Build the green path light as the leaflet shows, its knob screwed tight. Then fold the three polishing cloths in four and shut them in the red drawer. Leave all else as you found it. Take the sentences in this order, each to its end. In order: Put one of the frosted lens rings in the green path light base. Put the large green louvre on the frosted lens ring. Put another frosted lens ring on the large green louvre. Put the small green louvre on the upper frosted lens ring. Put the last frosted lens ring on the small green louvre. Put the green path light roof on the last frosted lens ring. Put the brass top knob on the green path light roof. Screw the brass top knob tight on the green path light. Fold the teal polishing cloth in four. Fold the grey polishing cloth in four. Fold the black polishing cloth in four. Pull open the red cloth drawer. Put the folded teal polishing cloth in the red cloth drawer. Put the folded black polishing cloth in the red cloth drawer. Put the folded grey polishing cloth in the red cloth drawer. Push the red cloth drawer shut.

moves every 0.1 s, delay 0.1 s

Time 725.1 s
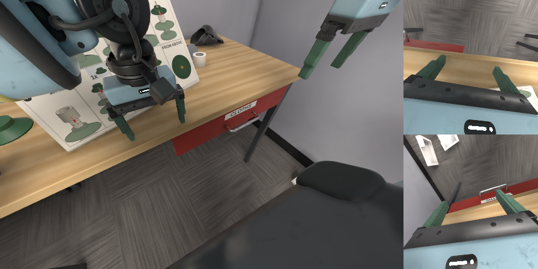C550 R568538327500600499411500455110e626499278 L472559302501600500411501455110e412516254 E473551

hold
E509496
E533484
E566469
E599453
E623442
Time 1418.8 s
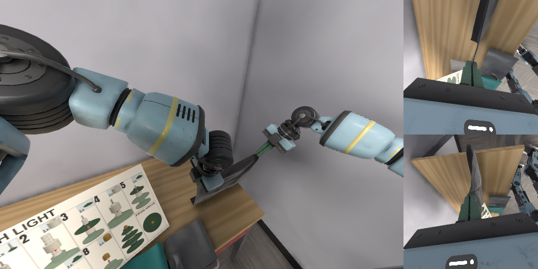C534 R559601351447585507544534417002e626555279 L497603319479594528545535418002e445511289 E494534

R512513479497500499500 L512514478497500499500e512503500
R512515478497500499500 L511515478497500499500
R512515478497500498500 L512515478497500498500
R512513479497500498500 L512513479497500498500
R512514478496500498500 L511514478497501498500
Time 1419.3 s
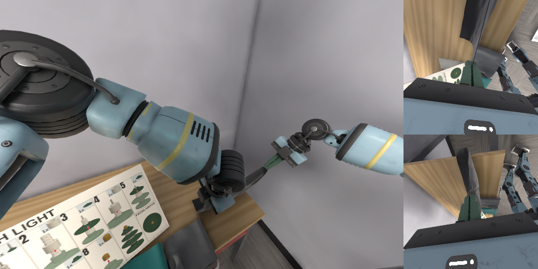C534 R565608340449586503545529416002e632556270 L503611307482596523546529416002e451514289 E494534

R512515478497500498500 L512515478497500498500e508513504
R512515479497500499500 L512515478497500499500e506519507
R512516480497500499500 L511516479497500499500e507519506
R511516481497500499500 L510516481498500499500e506520506
R510515482498500499500 L510516482498500499500e505523506
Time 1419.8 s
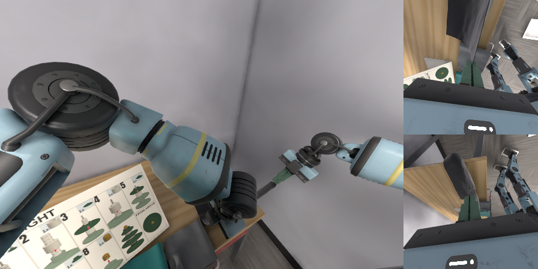C534 R572616328451587498546523414002e636557262 L510619296484597518546524415002e455523292 E494534

R510517482498500498500 L510517482498501499500e504527507
R510517482498500498500 L510516483498501499500e503528506
R509516483498500499500 L509516483498500499500e503527505
R505509490 L506510489e502516503
hold
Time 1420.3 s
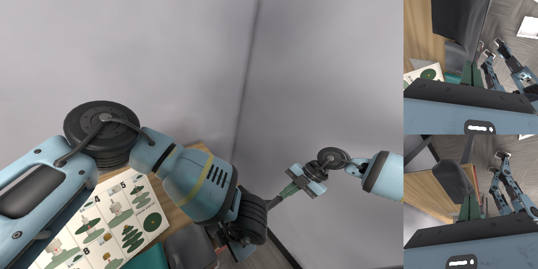C534 R577625319453588495546520414002e639557256 L515628286486598515546520414002e458536295 E494534

hold
hold
hold
R501500500 L500500500
hold
hold
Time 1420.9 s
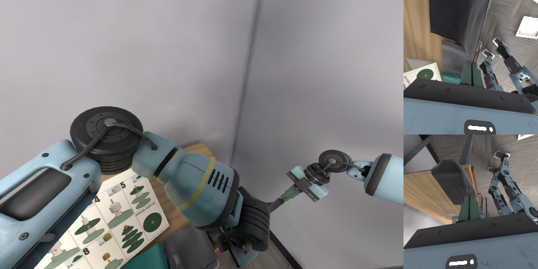C534 R577625319453588495546520414002e639557256 L515628286486598515547520414002e458536295 E494534

R496502508500500497500 L495502508498500499500
R492505515500501493500 L491503517497500499500
R490505519500501492500 L488504521496500500500
R491505519501501493500 L488504521496500500500
R492505518500501495500e489501521 L490505520496500499500
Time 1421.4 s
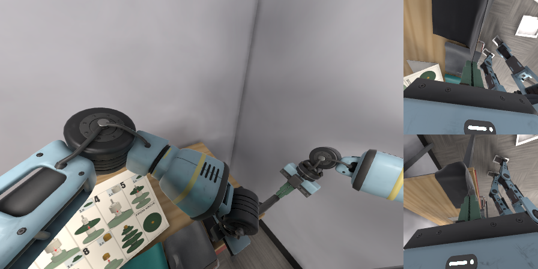C534 R574627325461592495547515413002e635559264 L511629293486599510547516413002e451538297 E494534

R492505517498500497500 L491505519496500498500
R492504518497500498500 L491504519496500498500
R493505518497500498500 L491504520496500498500
R494505516498500498500 L492506518497500498500
R494507513498500498500 L494507514497500498500
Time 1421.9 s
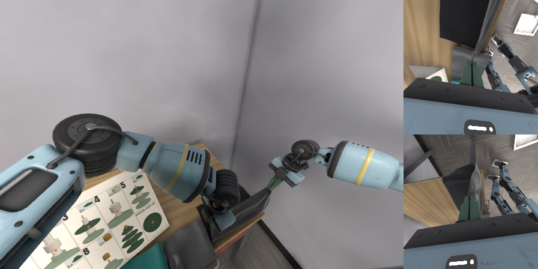C534 R569630334466594492548510413002e628561276 L506632304489599503547508412002e443542299 E494534

R495508512 L494507513497500498500
R495508513498500499500 L494508513497500498500
R495507513 L493508513497499498500
R495508513498501499500 L494508513497500498500
R495510512498501498500 L495509512497500498500
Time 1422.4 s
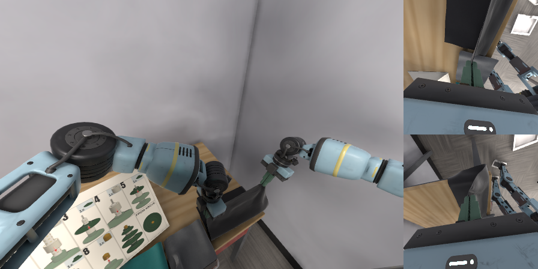C534 R566634341467594488548506412002e621564283 L503636311493600497548501412002e438548299 E494534

R496512511498500498500 L495511510497500499500
R496512510 L495512510497500499500
R496512510499500499500 L495512510497500498500
R496513510498500498500 L495512509497500498500
R496514509 L495512509497500498500
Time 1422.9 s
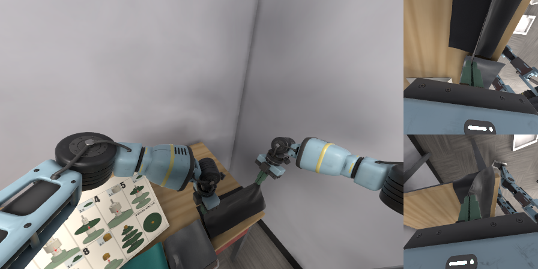C534 R564640347469594485548502412002e613567290 L500642317496600492547494412002e436554299 E494534

R497514509498500499500 L496512509497500498500
R497514509498500499500 L497512508497500498500
R497514508498500498500 L497513507497500499500
R497514508 L496513507497500499500
R497514508499500498500 L496513507497500498500
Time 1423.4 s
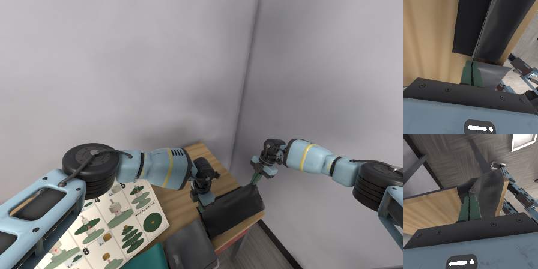C534 R562648352471594481548497412002e604572295 L498650322499599486547488413002e436561299 E494534

R497513507498500498500 L497512506497500498500
R498508504 L498508504498500499500
hold
R501500500
hold
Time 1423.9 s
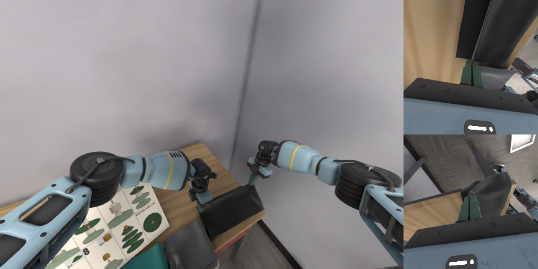C534 R561652354473594480548495412002e600574297 L497654324501598482547484413002e437565298 E494534

hold
hold
R499503503 L498502501499500500500
R497506505 L497505503498500499500
R496508505499501500500 L497507503498500499500
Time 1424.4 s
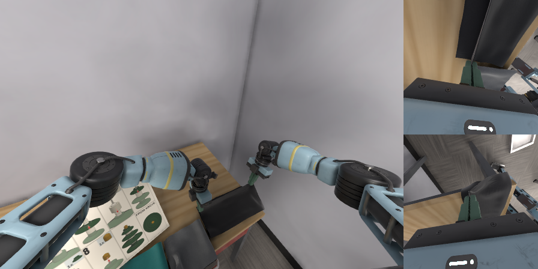C534 R560653355473594479548495412002e597575298 L496654324501598482547483413002e437566298 E494534

R497508505499501499500 L497507504498500499500
R497508505499500499500 L497506503
R498508505 L497506503498500500500
R497508505499500500500 L497507504498500499500
R497508505499500500510 L497507504498500499510
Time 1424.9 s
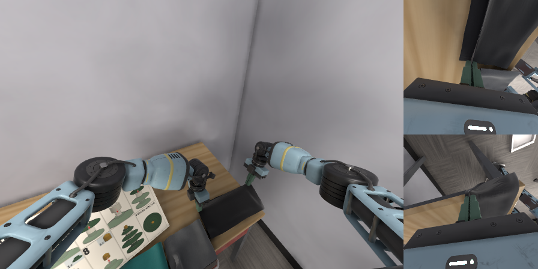C534 R558658358473594478547493412002e589578301 L495658326503598478547480414002e438570297 E494534

R497505505499500500507 L497504504499500500507
R498501504500500500505 L498501504499500500513
R498500504 L499500504
R498500504500500499509 L499500503500500500512
R497501503 L498500503
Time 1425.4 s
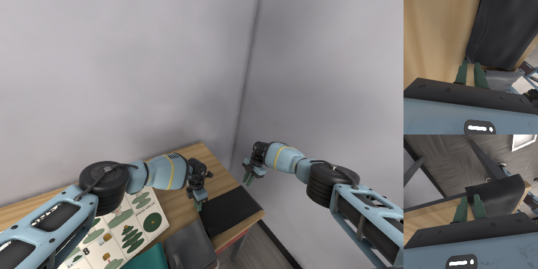C534 R557660360473593477547492412023e583579302 L494659328503597476546478414023e439571297 E494534

R498500504 L497500504
R498498504501500501500 L498499505501500500500
R498496504501500501504 L499497504501500500504
R498496504501500500500 L498496504501500501500
R497494504501500501500 L498496504501500501500
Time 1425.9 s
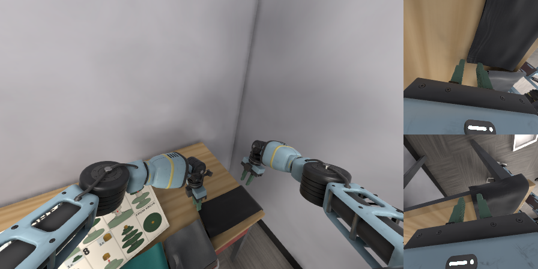C534 R556659362473594478547493412028e580578303 L492659330503597477547479414028e439571297 E494534

R499489503502500501500 L498491503502500501500
R500483502503500502500 L498485501503500501500
R501481502504500502500 L498483501503500501500
R501481501504500502503 L498483500503500502504
R505477498504500502500 L501479496504500503500
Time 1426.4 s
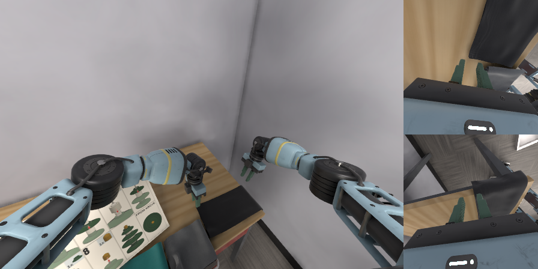C534 R556651364470594483547499412030e590574302 L491652332501598482547484413028e436564298 E494534

R509473495504500502500 L503475493505500503500
R511472493503500502500 L505474490505500503500e496472503
R511472492503500503504 L505474490506500503503
R511472492503500503500 L505474491506500503500
R510474494503500502500 L504476492505500503500
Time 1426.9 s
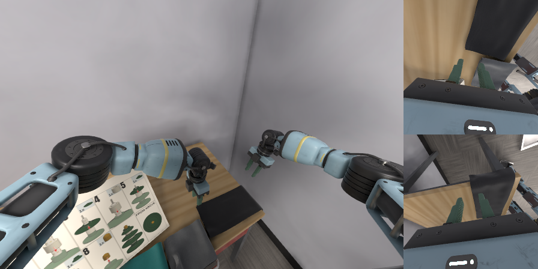C534 R561636360466594489547507412035e607566295 L493638327495600493547496412035e433550299 E494534

R505484496502500501500 L503485494
L501495498
hold
R500500501
hold
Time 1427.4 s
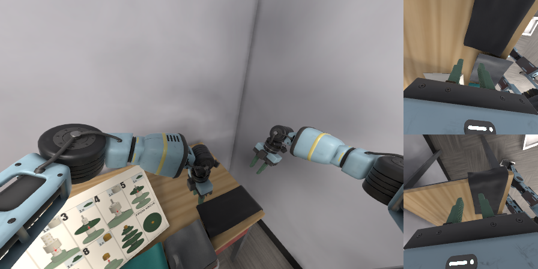C534 R563631359465593492547510412035e610564293 L494633325493600496548499412035e433547299 E494534

hold
R503502500505496504503 L499491499502499499500
R505504500510492508506 L497482499503498498500
R507505500512491510500 L496478500503498497500
R507505500512491510503 L496479499502498496500
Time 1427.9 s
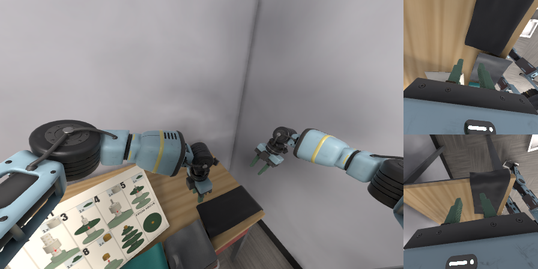C534 R564632359458591498552522418041e615566289 L494628325495600499549501413035e429542299 E494534

R507505499512490510500 L496479499502498496500
R506505499512490510503 L496479500503498497500
R507505499512491510500 L496479499503498497500
R507504499511491510503 L496479499502498496500
R507503499511491510500 L496479499502498496500
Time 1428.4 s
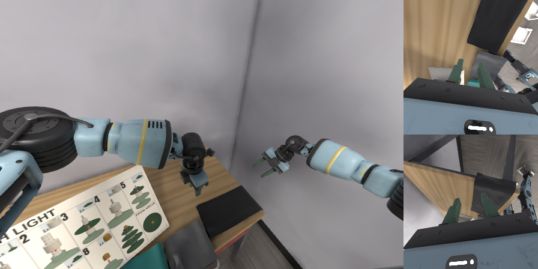C534 R568634359441581508559549436050e620572281 L491616325502600504552502415035e421535297 E494534

R505504499512491510503 L495478500503498497500
R503506498511491509500 L492470502504497496500
R501507496509492508503 L490462503505496494500e477478488
R500507495509493508500 L488459503505496493500e474476485
R500507494509493508503 L487459503505496493500
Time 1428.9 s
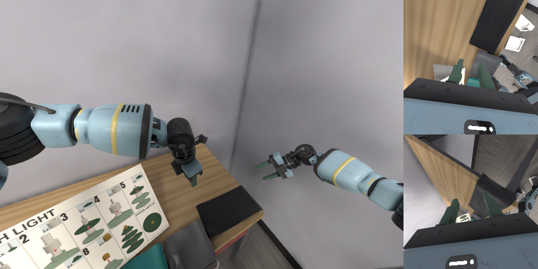C534 R570637358427567512557570457056e621578277 L487600326511599512558503418035e410525292 E494534

R500508494509493507500 L487459503505496494500
R500507495509492507503 L488458504505496494500
R500508495509492508500 L488459504505496494500
R500508495509493508503 L488459504505496494500
R500507494509493507500 L488459504505496494500
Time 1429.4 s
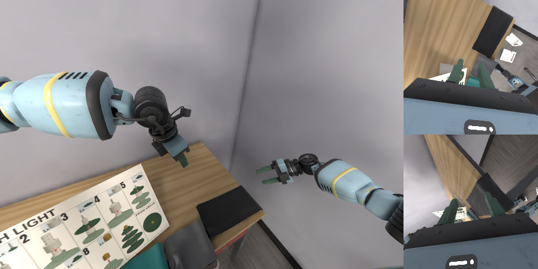C534 R570641355416553512550584478065e619585276 L480577328522595523564503423035e397517283 E494534

R501507494509493507503 L488458504505496493500
R501507494509493508500 L487458504505496493500e482488481
R500507494509493508503 L487458504505495494500
R500507494508493507500 L488458504505495494500
R501507494508493507504 L488459504505496493500
